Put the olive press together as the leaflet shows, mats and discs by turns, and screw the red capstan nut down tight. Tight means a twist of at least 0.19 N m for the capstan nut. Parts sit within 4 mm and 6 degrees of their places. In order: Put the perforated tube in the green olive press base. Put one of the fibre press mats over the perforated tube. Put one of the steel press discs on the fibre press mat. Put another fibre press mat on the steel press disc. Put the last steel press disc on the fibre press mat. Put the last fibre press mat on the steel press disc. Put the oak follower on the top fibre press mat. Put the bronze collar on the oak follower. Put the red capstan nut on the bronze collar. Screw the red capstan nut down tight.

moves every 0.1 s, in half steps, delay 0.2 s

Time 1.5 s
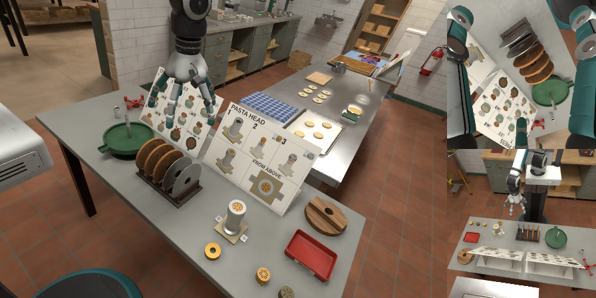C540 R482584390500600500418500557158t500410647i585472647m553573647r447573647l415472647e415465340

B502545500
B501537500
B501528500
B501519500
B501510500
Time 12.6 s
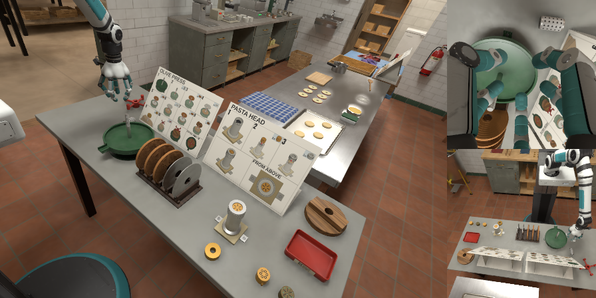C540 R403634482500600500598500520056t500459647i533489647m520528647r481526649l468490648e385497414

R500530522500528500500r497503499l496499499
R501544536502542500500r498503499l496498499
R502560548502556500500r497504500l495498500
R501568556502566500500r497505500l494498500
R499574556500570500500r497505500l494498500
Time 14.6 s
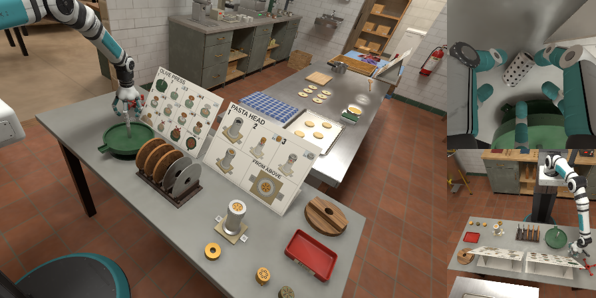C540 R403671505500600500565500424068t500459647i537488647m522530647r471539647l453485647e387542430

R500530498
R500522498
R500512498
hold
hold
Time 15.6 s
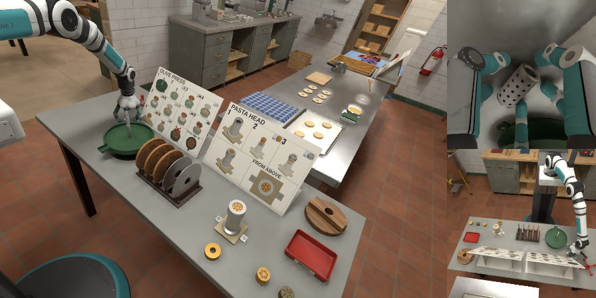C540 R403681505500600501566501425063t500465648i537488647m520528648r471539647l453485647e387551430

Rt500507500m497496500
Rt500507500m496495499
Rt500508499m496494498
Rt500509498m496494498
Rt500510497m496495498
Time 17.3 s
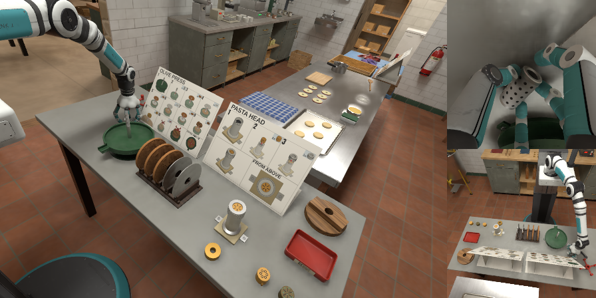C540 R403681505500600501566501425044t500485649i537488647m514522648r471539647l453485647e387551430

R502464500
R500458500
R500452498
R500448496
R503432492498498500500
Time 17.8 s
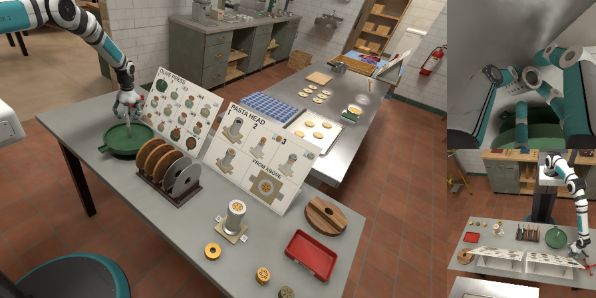C540 R403673505500600501566501425045t500486649i537488647m515523649r471540647l453485647e387542430

R503416484
R509406465500494500500
R515406441500492500500
R518410425500490500500
R519414417498490500500
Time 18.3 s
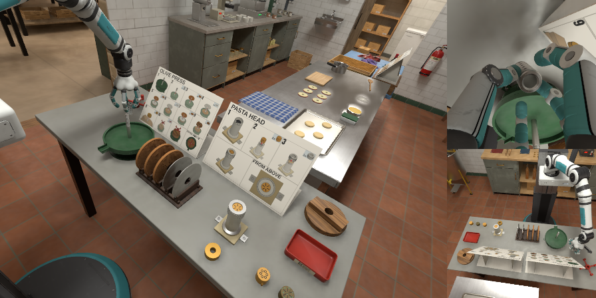C540 R405651498500600501569501427045t500486649i537488647m515523649r471540647l453485647e387519425

R521420411498490500500
R524424410498490500500
R524430406498490500500
R524436406498490500500
R522450409498490500500
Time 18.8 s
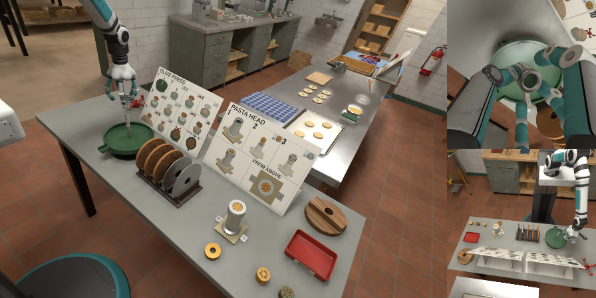C540 R410632478500600501574500433045t500486649i537488647m515523649r471540647l453485647e388497413

R519464419498492500500
R515482441498494500500
R511494463
R505502482
R500500494
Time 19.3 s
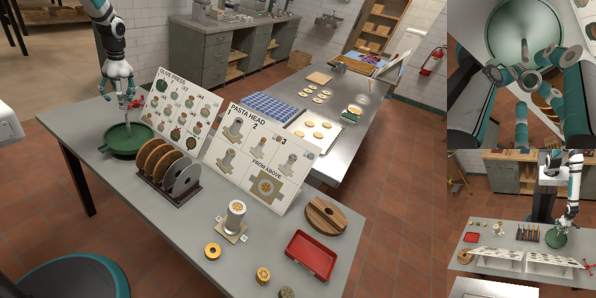C540 R415622458500600501579500439045t500486649i537488647m515523649r471540647l453485647e389482398

hold
hold
R500502498504498498500
R500504496508498497500
R500506494516500495500
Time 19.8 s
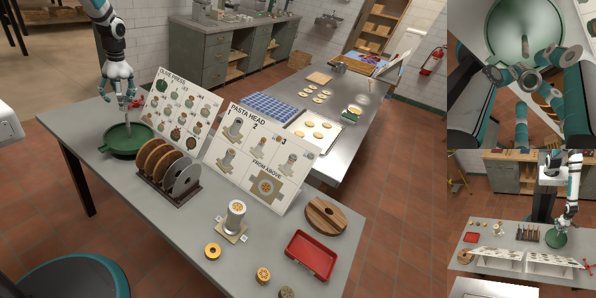C540 R415622457501600501579500439045t500486649i537488647m515523649r471540647l453485647e389481396

R499510494523502494500
R497512494529500490500
R497512494531500491500
R497510494525500492500
R500508494519500494500
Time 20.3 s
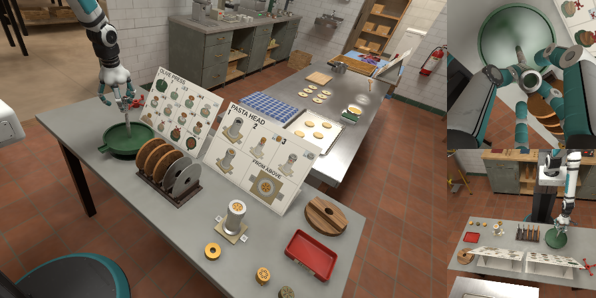C540 R415624457507598519580506440045t500486649i537488647m515523649r471540647l453485647e389479394

R500504496512500495500
R502502496508500497500
R500502496504500498500
hold
R500500498502500500500
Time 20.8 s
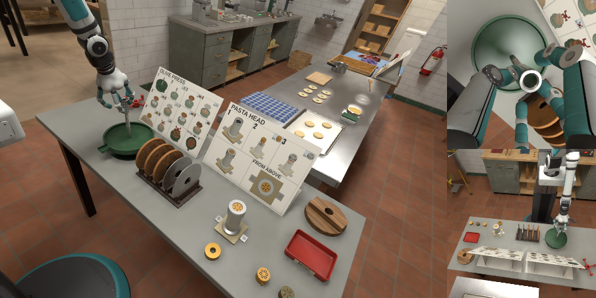C540 R415626456511594532580510441045t500486649i537488647m515523649r471540647l453485647e388477392

R500500498
R500500498502500500500
hold
R500502498502500500500
hold
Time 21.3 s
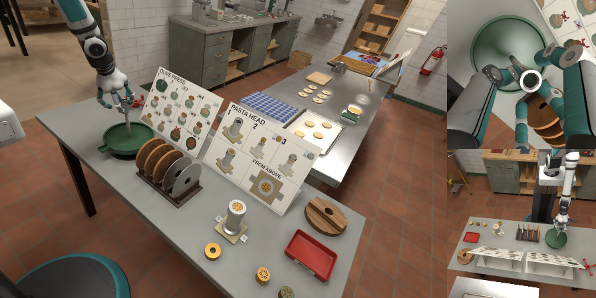C540 R415626456512594533580511441045t500486649i537488647m515523649r471540647l453485647e388477392

hold
hold
hold
hold
R502504502
R502508504
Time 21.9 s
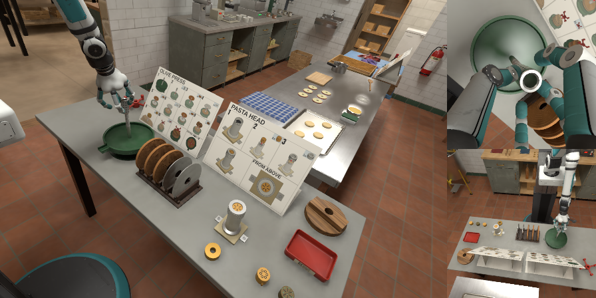C540 R415626456512594533580511441045t500486649i537488647m515523649r471540647l453485647e388478392

R502512504
R502512500
R500512498
R500508498
R498508498
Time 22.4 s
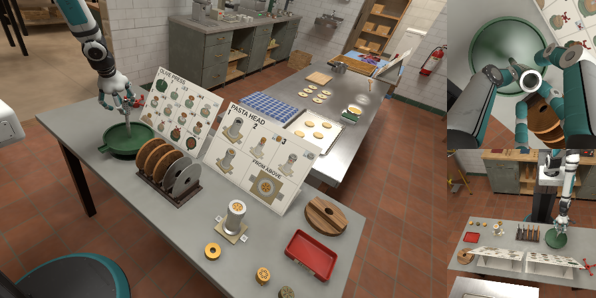C540 R415629458512594532580511441045t500486649i537488647m515523649r471540647l453485647e389480395

R500508496
R500508496
R500506496
R498508496
R498508496e504504504
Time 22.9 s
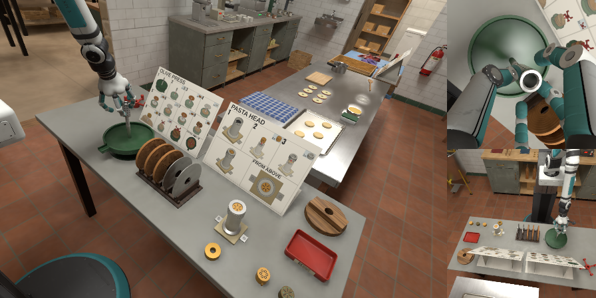C540 R415631457512594532580510441045t500486649i537488647m515523649r471540647l453485647e390481396

R499510494
R502516498
R500532494
R500526494
R500522494500500498500
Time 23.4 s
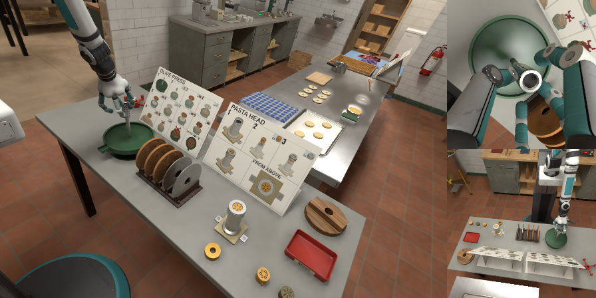C540 R415632457511594533580511441045t500486649i537488647m515523649r471540647l453485647e390481396

R498520496500500498500
R498512498500500498500
R500508496498500498500
R500504496
R500504498500500500500
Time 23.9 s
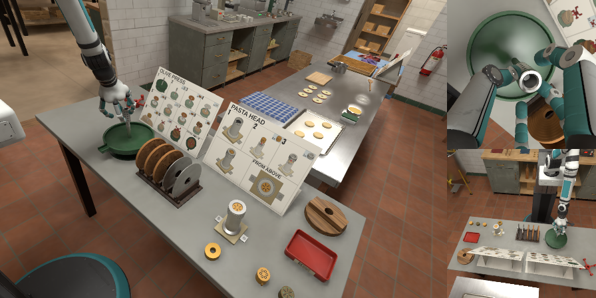C540 R415637457511594532580511441045t500486649i537488647m515523649r471540647l453485647e392485400

hold
R500502498498500500500
R500502498
R500504498498500502500
hold
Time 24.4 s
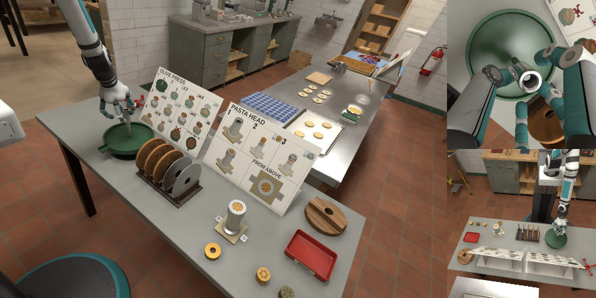C540 R415638457511595530580509441045t500486649i537488647m515523649r471540647l453485647e392485400

R500502498
R500502498498500502500
R500502498
R500502498498500502500
R500502498
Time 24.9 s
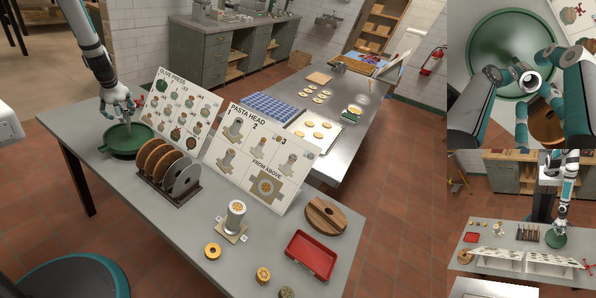C540 R415639456511595529580509440045t500486649i537488647m515523649r471540647l453485647e392486401

R500502500496500504500
R500504500e504506502
R502504500e500508498
R500502496496500502500e499504492
R500494498494500503500
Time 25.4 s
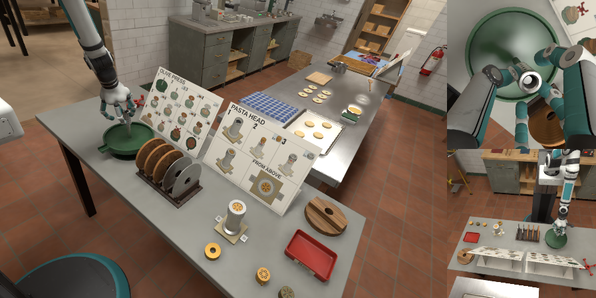C540 R415642457510595528580509440045t500486649i537488647m515524649r471540647l453485647e393488403

R502504498490500503500
R502518498484500505500
R504534498475500506500
R508556499465500507500t500505498
R510576497455500508500m496486496
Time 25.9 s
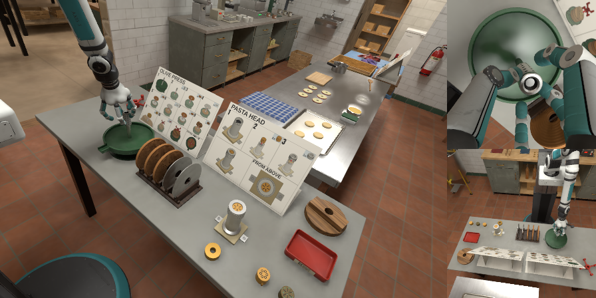C540 R414642458506596526580511441045t500490647i537488647m515528650r471540647l453485647e393489403

R514582495453500506500t500502500m494485495
R515576493459502505500m491486494
R508552495t500505498m488488494
R500526496
R498514496
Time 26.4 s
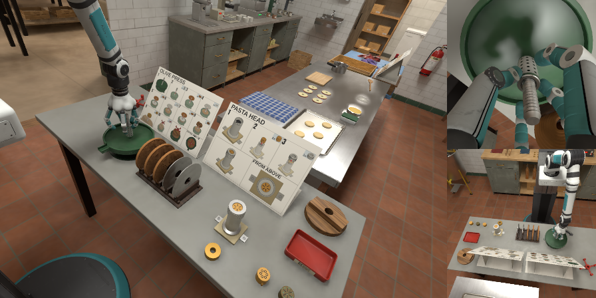C540 R415656458500600501579500439045t500487649i537488647m517524649r471540647l453485647e396502413

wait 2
Rt500507497
Rt500496501i511497502m498498499r497505501l491497501
Rt500471506i536489503m511515504r489515503l472491501
Rt500447504i560481492m525533503r481526501l450484492
Rt500437497i556482485m535546497r481526499l451484486
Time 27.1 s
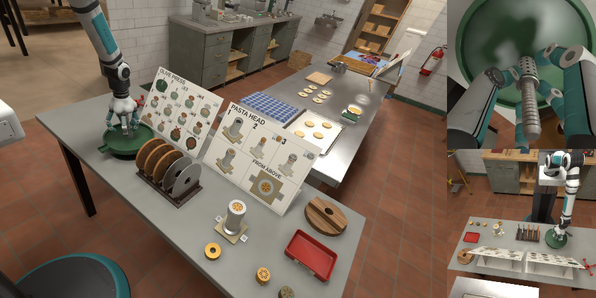C540 R415658458501600501579500439046t500486650i539487647m516524649r471540647l451484647e397505415

R500500498t500454493r489516498
Ri517494489m515519494r493509498l482494488
Rt500488495i510496492r497504498l489497492
Rt500494497i508497493l493498494
Rt500501499m500500499r500499499
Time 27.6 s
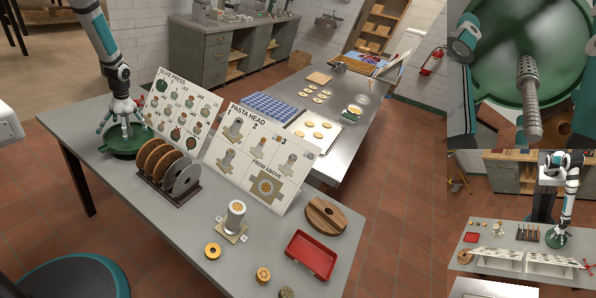C540 R415659457500600501579500439157t500415649i605466636m551570648r449571648l394466635e397505415

R500492498t500506500m498497499r503496500
R500478498t500510500m496494499r505494500
R500458498t500510500m495492500r506493500
R498442498t500510500m494492500r506492500
R498434496t500507500m494492500r506492500
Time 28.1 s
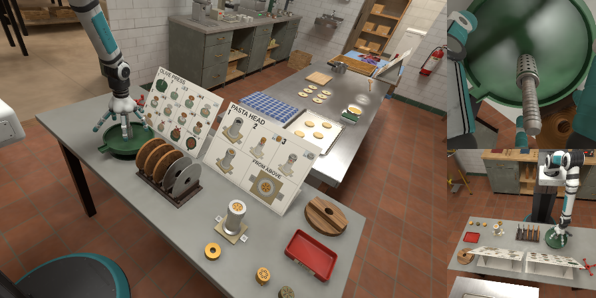C540 R415656457500600501579500439152t500416647i613463629m550568647r451568647l387464629e397503414

R500436498t500505500m493491500r506491500
R500452498t500505500m493491500r506491500
R500470498t500506500m493491500r506491500
R500488498t500507500m493491500r506491500
Rt500507500m494491500r507491500
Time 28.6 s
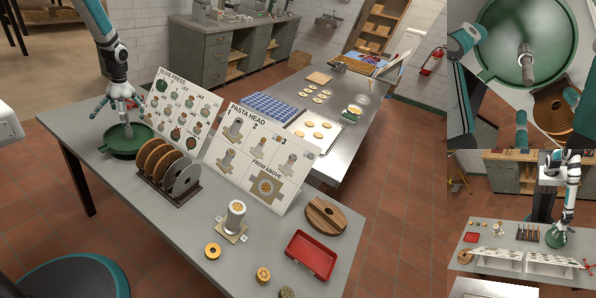C540 R415640457500600501579500439119t500430647i613463629m539553647r461554647l387464629e393491406

Rt500508500m494491500r507491500
Rt500508500m493491500r507491500
Rt500508500m493491500r507491500
Rt500508500m493490500r507490500
Rt500509500m493490500r507490500 B495501500
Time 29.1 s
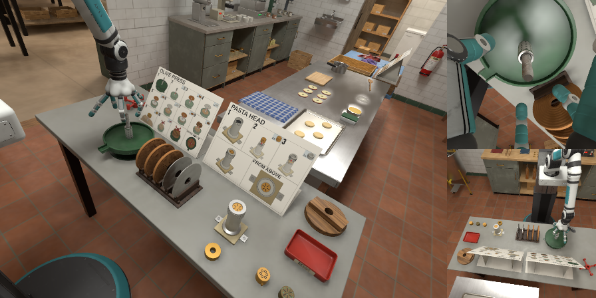C540 R415639457500600501579500439092t500441647i613463629m530541647r470541647l387464629e393491406

Rt500510500m493490500r507490500 B485503500
Rt500511500m493491500r507491500 B473506500
Rt500511500m493491500r507491500 B462508500
Rt500511500m496495500r504495500 B453510500
Rt500511499m496495499r503495499 B445512500
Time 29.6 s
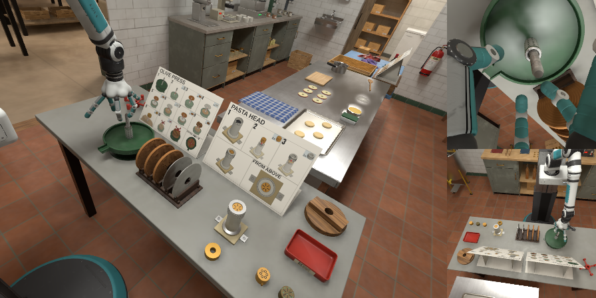C540 R411639453500600501579500439058t500455647i613463629m520527647r480527647l387464629e389491402

Rt500511499 B440513500
Rt500505500 B436513500
Rt500504500 B435514500
Rt500504500 B436514500
R500500498t500503499i499501501m498497499r502497499l501500501 B439513500
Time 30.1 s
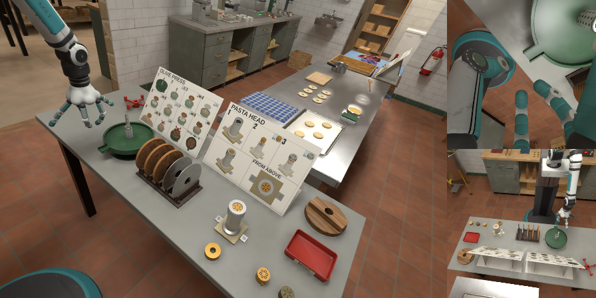C540 R389639433500600501579500439036t500472646i613463629m514520646r485520646l387464629e367491381

Rt500501500i500500501m500499500r500499500l500499500 B445511500
Rt500501500r501500500l500500501 B452510500
Rt500505498i497501502m498497498r502497498l503501503 B461508500
Rt500501500i499500500m501501500r500501500l501500500 B471506500
Ri503499497m501501501r499501501l499500499 B483504500
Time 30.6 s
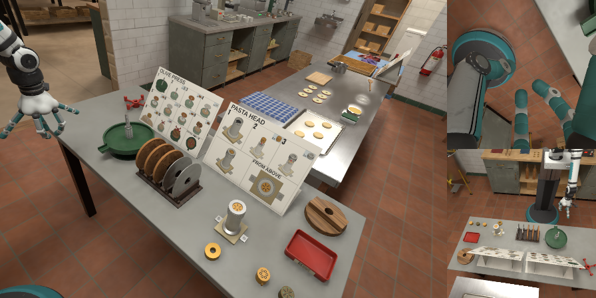C540 R365639411501600501579500439032t500475646i613463629m513518646r486519646l387463629e344491360

Ri502499498l497499497
Ri503499498l497499498
Ri504499496l497499497
Ri503499497
Rl499500499
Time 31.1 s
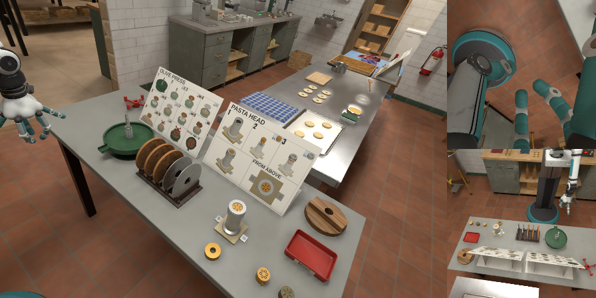C540 R359639405500600501579500439032t500476646i610464632m514519647r486519647l389464631e338491354

hold
hold
R514502499502500498500
R532502499506500495500
R560504499513500489500
R586504499519500486500
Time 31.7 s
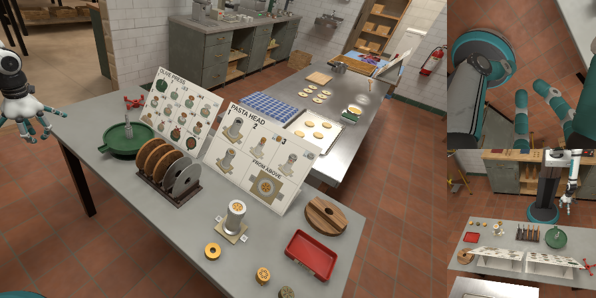C540 R360639405501600501579500439032t500476646i613463629m514519647r486519647l387464629e338491354

R608508499524500482500
R620508502528500480500
R614508503526498480500
R598508502522500482500
R568506500515500487500
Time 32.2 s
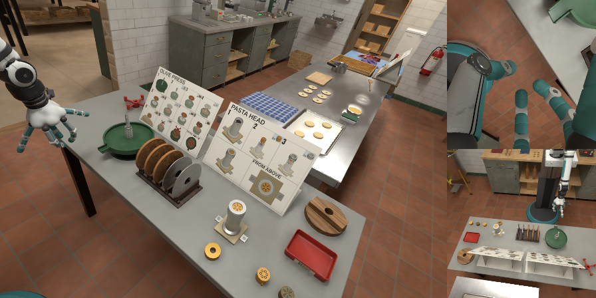C540 R384641406514597519579500439032t500476646i613463629m514519647r486519647l387464629e348493350

R542504499511500491500
R524502500
R514502497
R510500497502500498500
R506500497
